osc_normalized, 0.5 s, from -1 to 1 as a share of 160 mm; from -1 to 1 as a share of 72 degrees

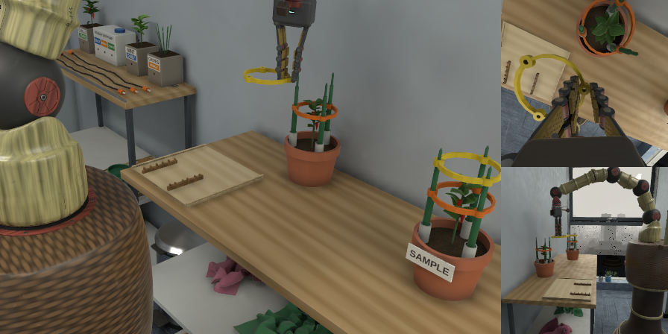R 713 181 1122, -2 1 -100, 52 -86 -2, 17. Camera -160 -783 1501, 56 70 -44, 79 -61 3

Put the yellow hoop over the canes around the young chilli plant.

[0.387, -0.242, 0.148, -0.002, -0.009, -0.527, 1.00]
